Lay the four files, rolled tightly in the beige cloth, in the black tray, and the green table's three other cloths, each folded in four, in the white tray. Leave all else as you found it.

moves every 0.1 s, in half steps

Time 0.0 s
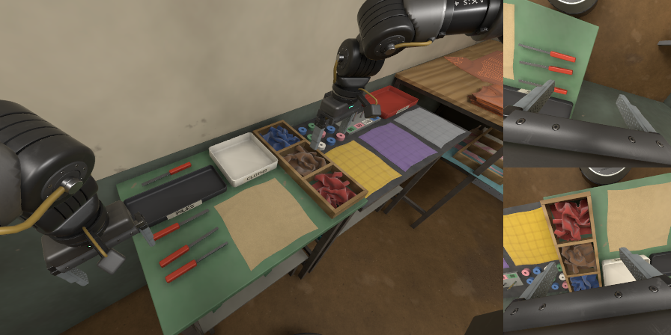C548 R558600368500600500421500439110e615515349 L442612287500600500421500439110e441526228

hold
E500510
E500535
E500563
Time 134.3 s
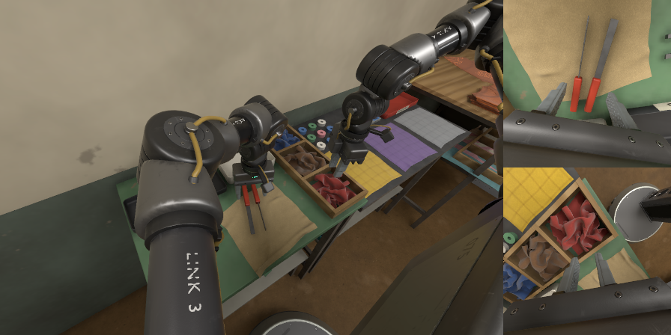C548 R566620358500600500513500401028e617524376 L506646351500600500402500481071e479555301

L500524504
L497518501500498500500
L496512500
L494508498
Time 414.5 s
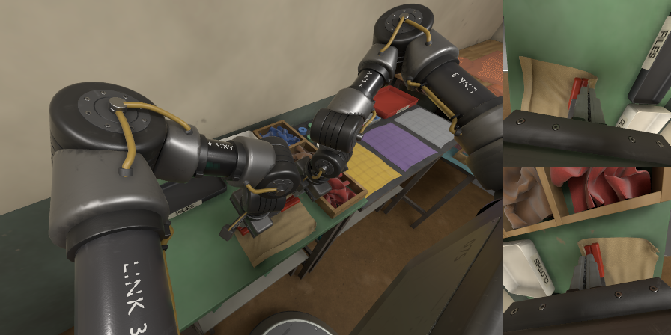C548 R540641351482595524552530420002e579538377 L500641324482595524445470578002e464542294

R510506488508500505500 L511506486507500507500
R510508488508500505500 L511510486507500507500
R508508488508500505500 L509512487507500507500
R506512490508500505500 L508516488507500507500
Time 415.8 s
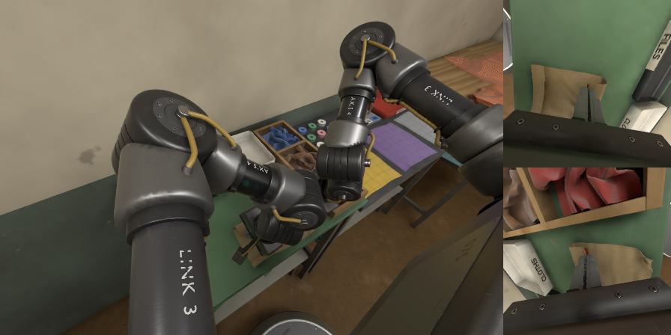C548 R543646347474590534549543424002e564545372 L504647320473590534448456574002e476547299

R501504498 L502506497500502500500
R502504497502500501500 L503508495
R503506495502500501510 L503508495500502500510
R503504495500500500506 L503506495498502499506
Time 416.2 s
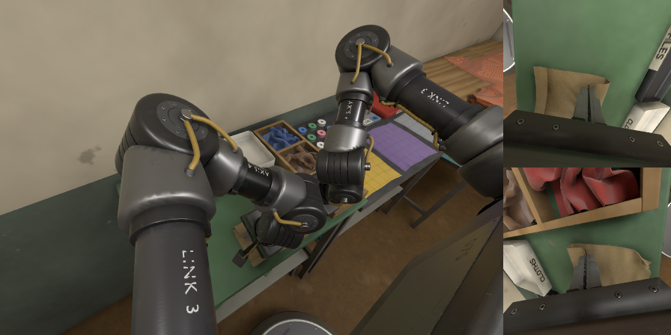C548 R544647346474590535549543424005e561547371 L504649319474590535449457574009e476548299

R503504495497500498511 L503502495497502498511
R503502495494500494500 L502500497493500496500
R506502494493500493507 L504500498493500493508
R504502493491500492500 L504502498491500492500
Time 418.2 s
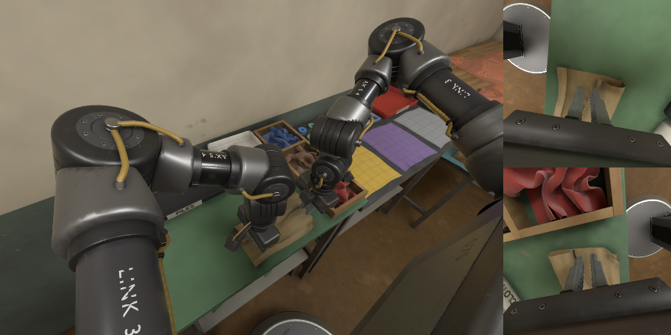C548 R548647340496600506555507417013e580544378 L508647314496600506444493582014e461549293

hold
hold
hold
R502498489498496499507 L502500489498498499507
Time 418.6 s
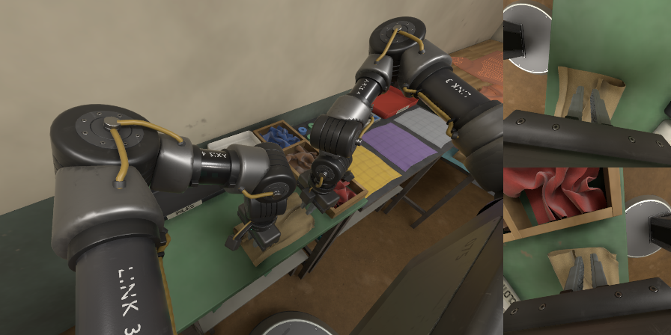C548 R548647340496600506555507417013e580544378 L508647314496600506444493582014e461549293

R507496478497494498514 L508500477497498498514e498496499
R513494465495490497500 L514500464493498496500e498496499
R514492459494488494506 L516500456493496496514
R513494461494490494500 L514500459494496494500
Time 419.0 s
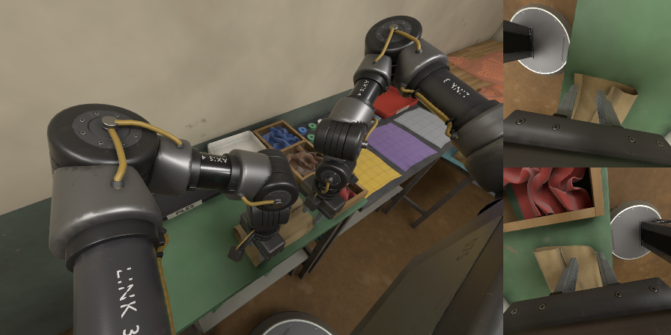C548 R551645333499600502561502421033e577543377 L511647306499600502441498581034e460548293

R509496470495492497500e482496491 L510500469496498495500
R505498484e492496495 L506500483497498498500
R502498497498498499500
hold
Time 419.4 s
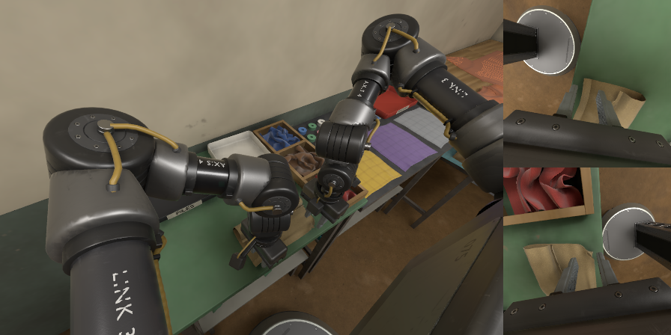C548 R552645330500600500563500423033e574543376 L512647303500600500440500580034e459549293

hold
R498506499 L500504500500500500497
R498512499500500500497 L498508499500500500495
R499518497 L500514500
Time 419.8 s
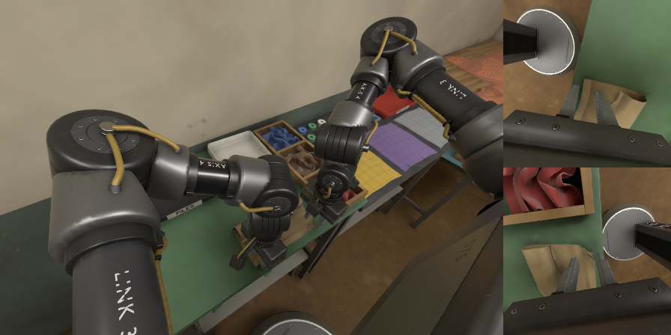C548 R552647330500600500564500423030e574544376 L512648303500600500440500580029e460550293

R501522498 L500518500
R501524498 L501518498
R501524498500500500496 L501518498500502500495
R499518497 L501514498
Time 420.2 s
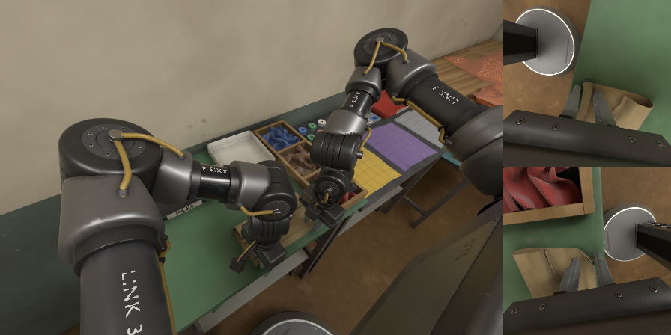C548 R552652330500600500564500423026e573549376 L512652303500600499441501581024e460553293

R501512498500500500496 L500508500500500500497
L501502498
R501500498500500500496 L501500498502500501496
L502500497
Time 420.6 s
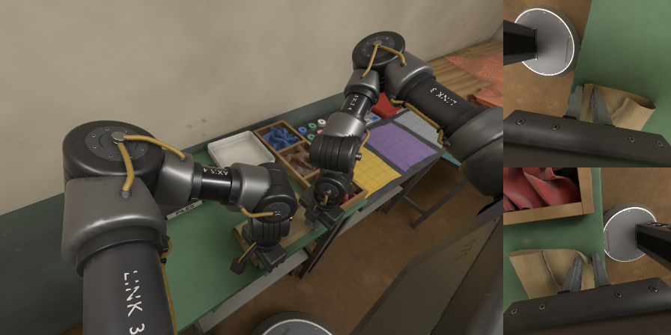C548 R552653329500600500564500423018e573551376 L513652303500600500441500581017e460554294

R501500498500500500496 L502500497500500500497
R501500498 L502500497
R501500498500500500496 L502500497500500500496
L503500495
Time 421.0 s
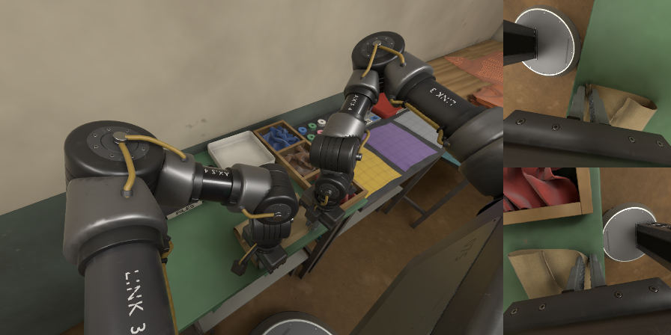C548 R552653329500600500564500423011e573551376 L513652302500600500441500581011e460554294

R501500498
hold
L501500498
R500500500500500500497 L501500498500500500497
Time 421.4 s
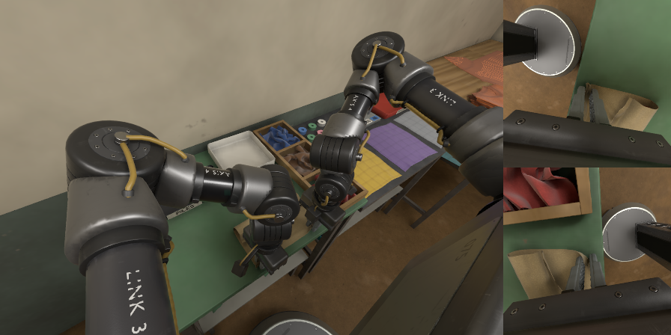C548 R552653329500600500564500423006e573551376 L513652302500600500441500581006e461554294

R500500500500500500506 L501500498500500500507
R501500498 L501500498
R501500498500500500497 L501500498500500500497
L501500498500500500497
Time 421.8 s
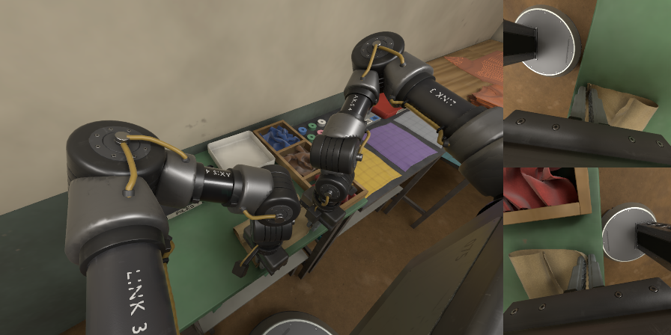C548 R552653329500600500564500423006e573551376 L513652302500600500441500581008e461554294

hold
R500500500500502500505
hold
R500500500500500500500
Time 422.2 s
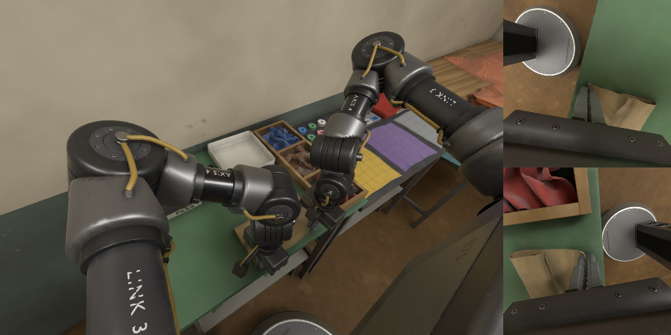C548 R552653329500600500563500422004e573551376 L514652302500600500441500581002e461554294

R500500500500500500495
hold
hold
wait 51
R500492500498502499500 L499492502498502499500
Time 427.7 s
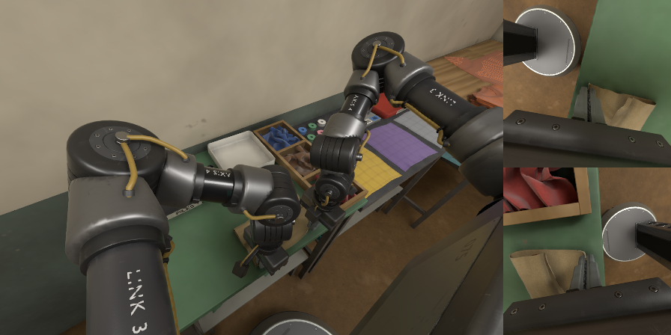C548 R552653329500600500563500422002e573551376 L514652302500600500441500581002e461554294

R499482502497506498500 L498482503497504498500
R497474505498508496500 L496472507498504496500
R496470507498508496500 L495468508496504495500
R493470507496506495500 L493468507495502497500
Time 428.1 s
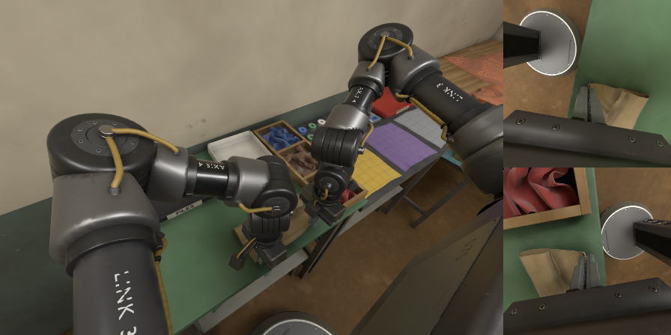C548 R552648330502600498559497419002e575546377 L513647303502600498443503582002e458551292

R492472509495504497500 L495472508495500497500
R494476510495500497500 L494474510495500497500
R495478511495500497500 L492474512495500497500
R494478510495500497500e511474498 L491474513496500495500
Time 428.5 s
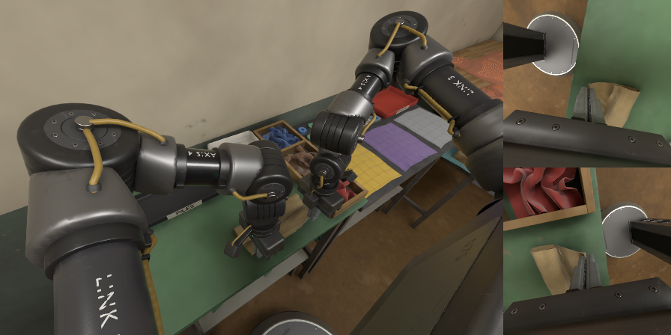C548 R550643332504600495558493419002e579541377 L512642305504600494444507582002e456546291

R491478511496500495500 L490476515496500495500
R491480511494500494500 L489478514495500497500
R491482513493500496500 L489480514493500496500
R491484518495500497500 L489482517493500496500
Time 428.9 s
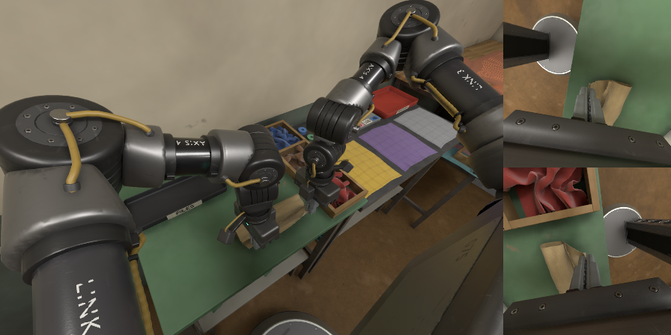C548 R548638335508599490558488419002e581536377 L509637308508599490444513582002e454543289

R491486518495500497500 L490484520495500497500
R488484519494500494500 L487484520496500495500
R485484519494500494500 L485486519494500494500
R484488521493500496500 L484488521493500496500e501488498
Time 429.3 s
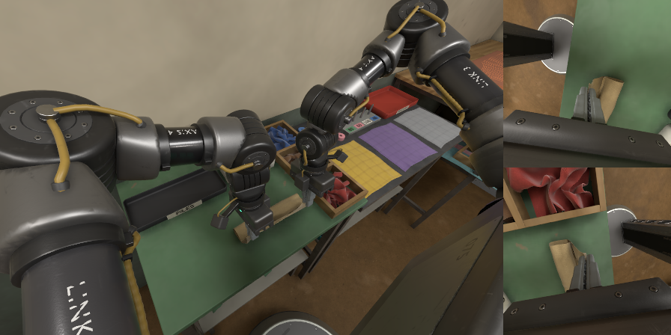C548 R546635339511598486557482420002e582534377 L507633312511598486445518581002e453542288

R487492520493500496500 L486490522493500496500e506490502
R489494521493500496500 L488494523493500496500e502498501
R487498520493500496500 L486498522493500496500e503500502
R487500520494500494500 L484500521493500496500
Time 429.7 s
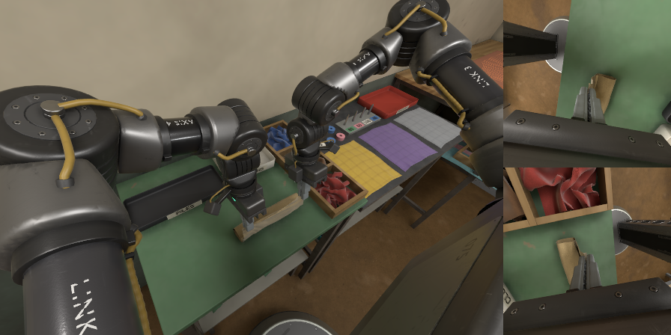C548 R543634343514597481557476421002e583534377 L504632317514597481445524580002e454541288

R487500520494500494500 L483500523494500494500
R486502522496500495500 L485502524496500495500
R487502520495500497500 L485504524495500497500
R487502520493500496500 L485504524493500496500
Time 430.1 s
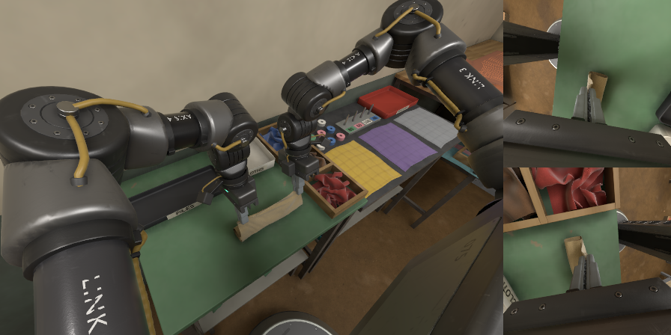C548 R540634348518596477556471422002e580535376 L500633322518596477446529579002e456542290

R488504519494500494500 L486502522493500496500
R488506519494500494500 L487506520493500496500
R486506517494500494500 L487508520493500496500
R489508517493500496500 L485512519494500494500
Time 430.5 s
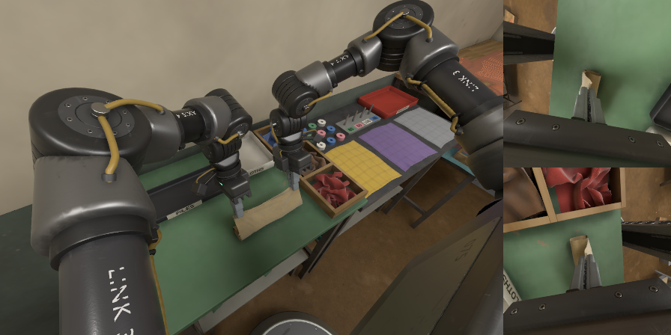C548 R538635352521594472554465424002e576537375 L497634327521594472447535577002e460543292

R489512517493500496500 L488516519496500495500
R490516515493500496500 L489520517495500497500
R491516513496500495500 L489520517493500496500
R492516512494500494500 L489522514493500496500
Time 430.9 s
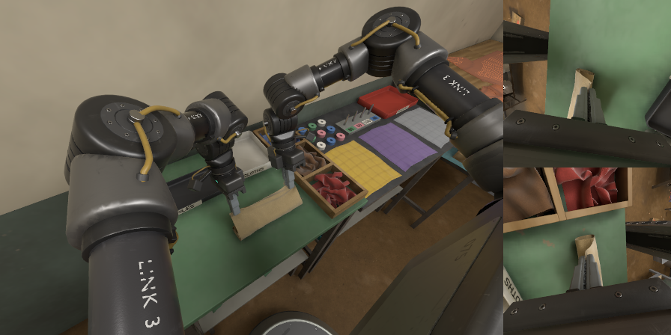C548 R536638355524592468553460425002e572540374 L495637331525591468449540576002e466547295

R494518510494500494500 L492524512493500496500
R495520508493500496500 L492524512493500496500
R496520507493500496500 L492524512494500494500
R498520506494500494500 L496526507493500496500
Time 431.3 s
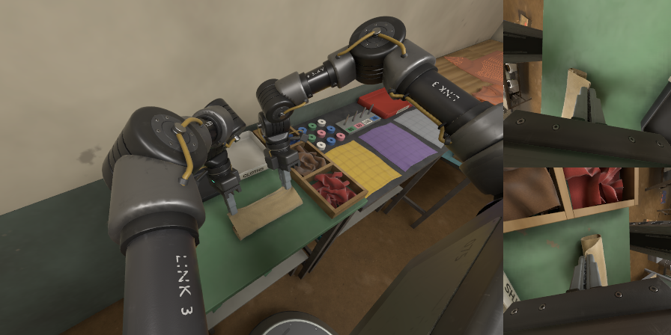C548 R535642357528589463552454428002e567544373 L493643333528589463451546574002e473553299

R498522503496500495500 L497528505493500496500
R497524501495500497500 L499528502
R500522500497500498500 L500526500498500499500
R500512500 L498516499498500499500
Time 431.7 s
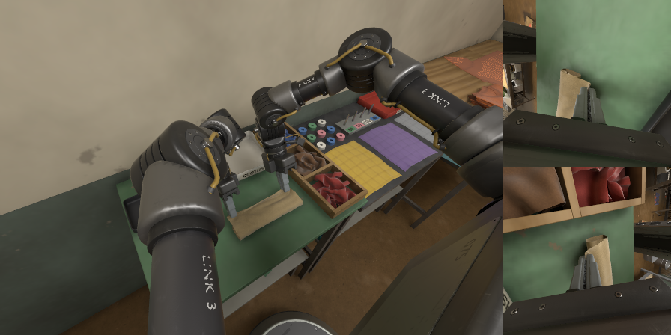C548 R534647358530587461550450429002e563549372 L493648334530587460452550572002e479559301

L500506500
hold
R501500498498500499500
hold
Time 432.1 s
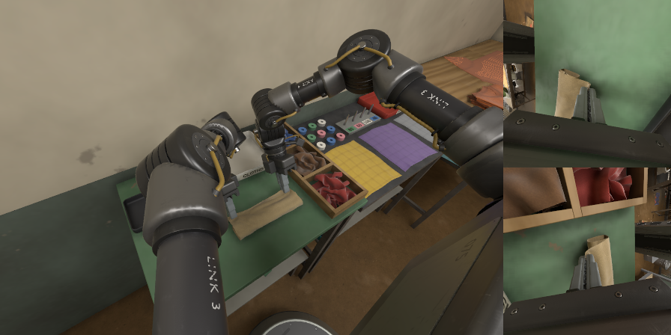C548 R534647358531587460550450429002e563549372 L493649334530586460452550572002e479560301

hold
hold
hold
hold
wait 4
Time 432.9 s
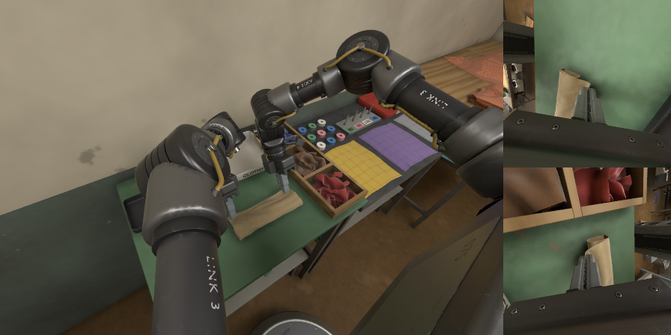C548 R534648358531586460550450429002e563549372 L493649334530586460452550572002e479560301

hold
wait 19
R499500502 L499500502
R498500503
R497500505 L498500503
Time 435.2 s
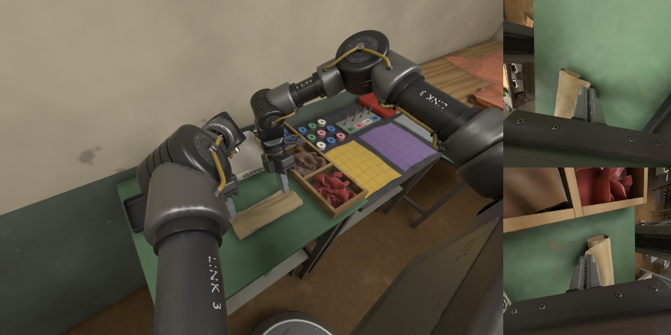C548 R534648358531586460550450430002e563549372 L493649334530586460452550572002e480560301

R496502507 L494500506
R496502507 L494500506
R496502507502502501500 L496500507
R497500505 L497502505
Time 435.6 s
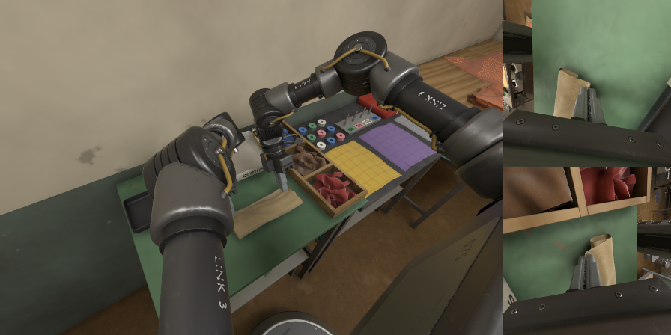C548 R533648360530587460549450429002e562550371 L492649336530586460452550572002e482561301

R498500503500500500500
L499500502
hold
hold
hold
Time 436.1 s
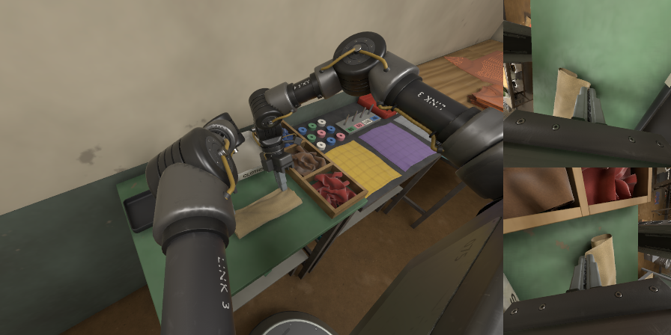C548 R533648360530587460550450429002e561550371 L492649336530587460452550572002e482562302

hold
R500502500505500503500 L499504497505498503500
R501506498512500508500 L500506496512498508500
R501510498519500515500 L502506494517500514500
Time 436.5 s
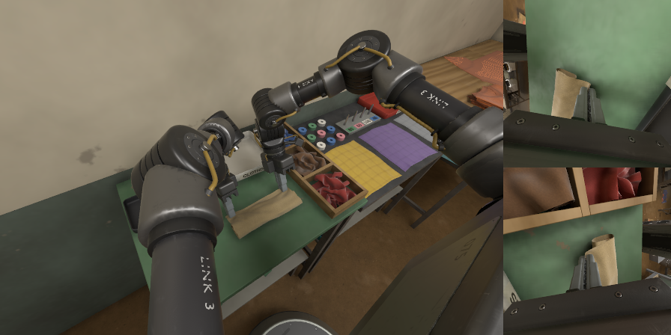C548 R533649360527590465551456426002e564549372 L492650335527590465450544574002e478561300

R504510498521500518500 L503504495521500518500
R504510498521500518500 L504504498524500518500
R503510499521500516510 L503504499523500517505
R500506500516500512505 L500502500517500511500
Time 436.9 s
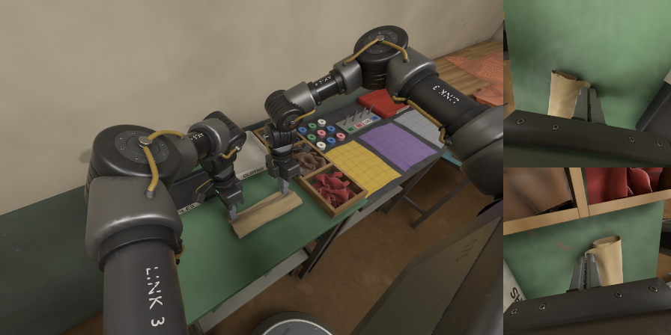C548 R533651359517596479555473421002e573548376 L493651335517596479446527579002e464557296

R497502501509500508507 L499500502510500506507
R498500503507500504500 L498500503507500504500
R498500503505500503504 L497502505504500505511
R498500503505500503500 L495500504504500505500
